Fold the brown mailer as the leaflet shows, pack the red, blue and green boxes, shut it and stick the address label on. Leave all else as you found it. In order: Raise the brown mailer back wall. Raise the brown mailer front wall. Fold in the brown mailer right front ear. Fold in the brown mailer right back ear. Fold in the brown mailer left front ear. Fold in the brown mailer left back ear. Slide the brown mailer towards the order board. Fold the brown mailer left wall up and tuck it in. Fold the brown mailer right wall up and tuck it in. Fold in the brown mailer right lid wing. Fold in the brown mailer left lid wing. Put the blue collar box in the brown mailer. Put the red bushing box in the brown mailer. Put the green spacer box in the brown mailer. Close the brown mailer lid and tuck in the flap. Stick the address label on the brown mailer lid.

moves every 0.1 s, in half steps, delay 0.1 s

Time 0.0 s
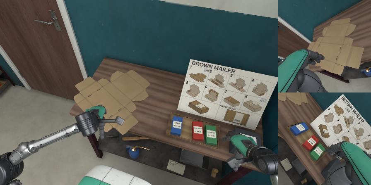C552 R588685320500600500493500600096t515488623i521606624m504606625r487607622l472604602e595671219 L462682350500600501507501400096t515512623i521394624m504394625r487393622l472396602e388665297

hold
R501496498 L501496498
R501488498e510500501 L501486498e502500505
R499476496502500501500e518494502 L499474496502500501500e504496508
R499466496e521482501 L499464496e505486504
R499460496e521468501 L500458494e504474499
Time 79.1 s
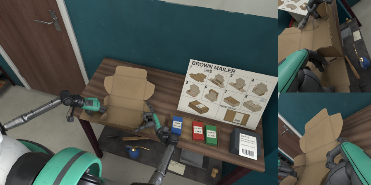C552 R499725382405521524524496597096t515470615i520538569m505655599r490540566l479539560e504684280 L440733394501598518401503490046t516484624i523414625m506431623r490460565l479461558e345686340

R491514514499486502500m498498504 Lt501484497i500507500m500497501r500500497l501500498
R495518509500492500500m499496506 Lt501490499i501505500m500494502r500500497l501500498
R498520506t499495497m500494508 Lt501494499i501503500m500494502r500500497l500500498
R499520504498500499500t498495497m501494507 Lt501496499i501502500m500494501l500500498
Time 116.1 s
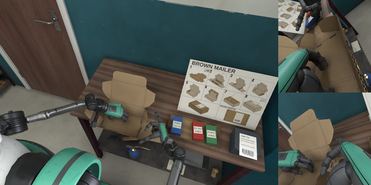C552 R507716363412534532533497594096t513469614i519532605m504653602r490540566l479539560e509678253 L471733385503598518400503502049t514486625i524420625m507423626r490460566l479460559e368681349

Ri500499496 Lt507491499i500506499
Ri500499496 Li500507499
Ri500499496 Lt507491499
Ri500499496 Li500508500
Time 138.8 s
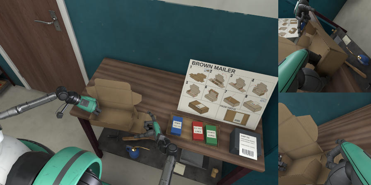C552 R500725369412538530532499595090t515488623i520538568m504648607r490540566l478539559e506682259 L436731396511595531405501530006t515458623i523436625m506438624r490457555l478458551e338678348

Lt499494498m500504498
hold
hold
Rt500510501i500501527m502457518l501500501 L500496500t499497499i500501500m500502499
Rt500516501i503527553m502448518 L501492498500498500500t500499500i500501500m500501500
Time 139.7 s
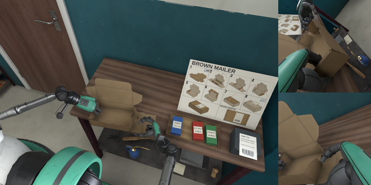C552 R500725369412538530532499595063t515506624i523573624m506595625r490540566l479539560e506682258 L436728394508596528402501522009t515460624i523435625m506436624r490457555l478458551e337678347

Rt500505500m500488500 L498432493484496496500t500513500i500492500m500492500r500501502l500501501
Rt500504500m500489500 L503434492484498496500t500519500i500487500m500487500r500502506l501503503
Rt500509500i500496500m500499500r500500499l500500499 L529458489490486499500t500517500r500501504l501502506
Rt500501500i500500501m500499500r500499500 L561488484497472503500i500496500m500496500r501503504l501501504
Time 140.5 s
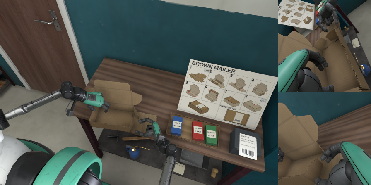C552 R500725369412538530532499595044t515518624i524576625m506578625r490540566l479539559e506682258 L450716389502599517400503495043t515482624i523422625m506424625r490460563l478460557e348680349

Rt500499500 L512574508l501500502
L505570510
R500502506 L502556507r500499501
R502502513499500497500 L501540503
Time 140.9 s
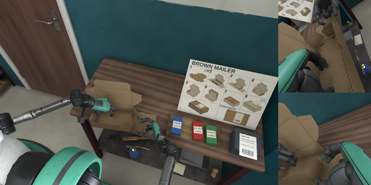C552 R500725369412538530532499595046t515517624i524577625m506577625r490540567l478539560e506682258 L454729390499599517401501489043t515482624i523424625m506424625r490460565l479461559e353683347

R500502517499500496500 L500528500
R500502517498500495500 L498526499
R500504517 Li501498501
R502504518497500497500 L494526500i501497501
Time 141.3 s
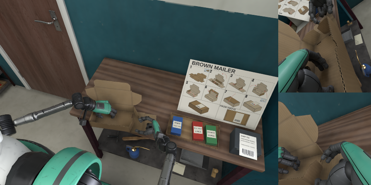C552 R500726371413540529531499595046t515516624i524577625m506577625r490540567l478539560e506682261 L455733390501598518401503489042t514483624i523426625m506424625r490460566l479460559e354684346

R501504520497500497500 Lt501499501
R503504520498500495500 Li502496501
R503504520 Lt502499501i502495501
R501504520499500497500
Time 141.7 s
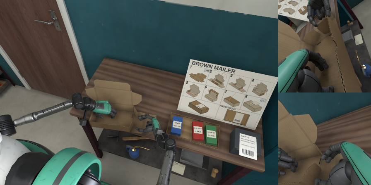C552 R500726375414542529531499595046t515516624i524577625m506577625r490540567l478539560e507682264 L455733390501598518401503489042t514483624i523427625m506424625r490460566l479460559e354684346

R500504519497500497500 Li502495501
R501504520498500495500 Li502494501
R504506518498500495500
R501506520
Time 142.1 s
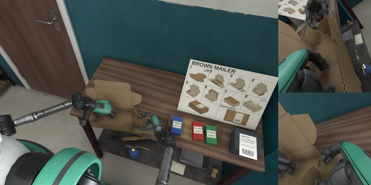C552 R500727378415545528531500595045t515516624i524576625m506577625r490540567l478539560e507682267 L455733390501598518401503489042t515482624i523426625m506424625r490460566l479460559e354684346

Li502493501
R499504510498500499500i501507501
R500502506i501509501
Ri501510501
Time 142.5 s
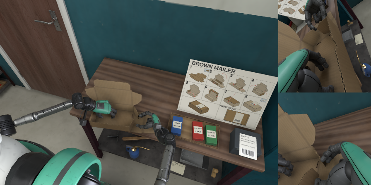C552 R501727380416546528531500595043t515516624i523571625m506577625r490540567l478539560e508682269 L455733390501598518401503489042t515482624i523425625m506424625r490460566l479460559e354684346

Ri501511501 Lt502500501i502494501
R495502507i501512501 Li502493501
R481506510500496500500i501512501
R465510515500492500500i500510501 Li502495501
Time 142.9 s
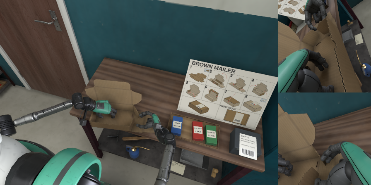C552 R501727380416546528531500595045t515516624i524575625m506577625r490540567l478539560e508682269 L455733390501598518401503489043t514482625i524423625m506424625r490460566l479460559e354684346

R457510514i500510501 Li502497501
R455504512
R456502510e499502496 Lt504500500i502500500
R454502511e497502497 Li502501500
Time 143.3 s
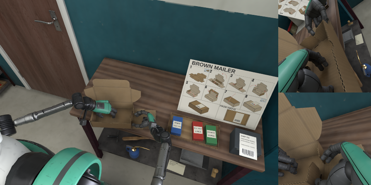C552 R494728382415546525528500596046t514517624i524580626m506577625r490540567l478539560e506683270 L455733390501598518401503489044t514482625i524420626m506424625r490460566l479460559e354684346

R455502507t501499500i500505499 Li501502500
R458502504t502505500i500498500m500497500r500500498l500500499 Lt505500500
R492502499t503510499i499493500m500494499r500500497l501500497 Li500502501
R534498495t502510498i499490499m500493498r500500497
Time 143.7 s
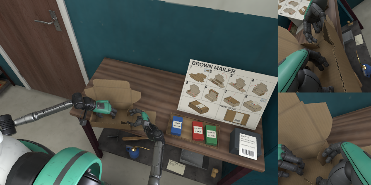C552 R486728383415546525528500596045t514522624i524587625m506577625r490540566l478539560e505683270 L455733390501598518401503489046t513484625i525422626m506424625r490460566l479460559e354684346

R564494493499496497500t501503499i500493499m500497499r500500497l501501497 Lt506498500i500503500
R568490493500490494500t500496501m500501501r500500497l501501497 Li499503500
R558486493500480487500t499487502i501499501m500506502r500500502l500500502
R544480497500472481500t499488501m500506501r500500502l500500502 Lt505498500i499504500
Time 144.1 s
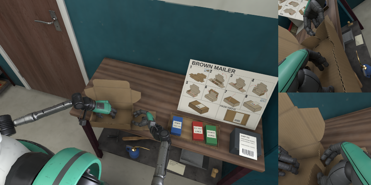C552 R495727381415548522525499597030t516529623i523577625m506571624r490540562l479540556e508682271 L455733390502598518401504489045t514483624i525422626m506424625r490460566l479460559e354684346

R530476498501466479500l500500502 Lt505497500
R527476495501466479500t500496500r500500502l500500502 Lt505497500i500505499
R523484483506470479500
R522492469513472477500 Li500506499
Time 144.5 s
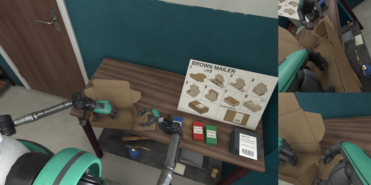C552 R502723379420559505503496600045t515517624i524577626m506577625r490540565l479539558e514676278 L455733390501598518401503489044t516482624i524422626m506424625r490460566l479460559e354684346

R517498459516474478500 Lt502498500i499503500m500501500
R517498459516474478500 Lt500494500i499504500m500503499r500500499l500500499
R518496462516474478500 Lt500490499i499505500m500505499r500500497l500500497
R519496464516472478500
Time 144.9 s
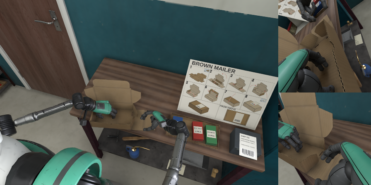C552 R507722371430572498484487598046t515516624i524577626m506577625r490540566l479539559e517674274 L455733390501598518401503489044t515482624i523422625m506425625r490460566l479460559e355684346

R520496467516474480500 Lr500500497l501500497
R521498465516474480500 Lt501495500m500499500r500500497
R518506462518476479500 Lt501497500m500498500l500499498
R515514459522476480500e508488465 Lt501498500i500504500m500498500r500499498
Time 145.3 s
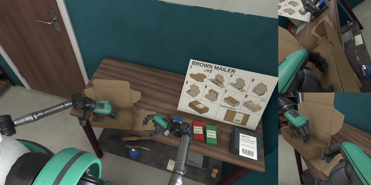C552 R511722363443582495464480591046t515516624i524577626m506577625r490540566l479539559e519671270 L455733390501598518401503489039t514479624i523421625m506429625r490460562l479460556e354684346

R511530451527480484500 Lt501499500m500498500
R510542448531484490500 Lt501500500r500499500l500500501
R506550447533486491500 Lr500500502
R507548451531486492500 Lt501501500i501503500l501501502
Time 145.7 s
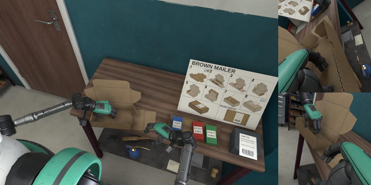C552 R514727354454588504448469580046t515516624i524577626m506577625r490540566l479539559e519671262 L455733390501598518401503489041t514480624i523422625m507426625r490459560l478459555e354684346

R504532470519492494500 Lt501499500r500500502
Lt501498500i500504500
Lt501496500m500501500r500500499l500500499
Li500505500r500500498
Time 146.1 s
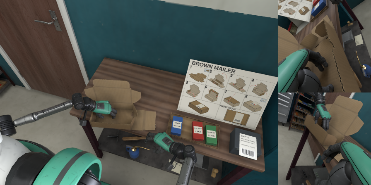C552 R515733347457589515443460572046t515516624i524577626m506577625r490540566l479539559e516673257 L455733390502598518401504489041t515480623i523422625m507426625r490459563l479460556e354684346

Lr500500497l500499498
Lr499499498
Lt501497500i500504500
R501502504 Lt501498500
Lm500499500r500500501
R501502504 Lt501499500l500501501
